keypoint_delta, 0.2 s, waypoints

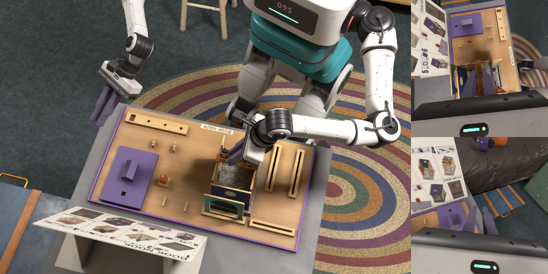R -344 1337 785, -53 67 -52, -69 0 72, 18. L 49 1343 660, -41 91 10, 24 0 97, 17. Base. Camera 1550, -2 88 48, 100 2 0

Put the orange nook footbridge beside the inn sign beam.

R500500500500500500500500500 L500506500496500483504500517 B500500500
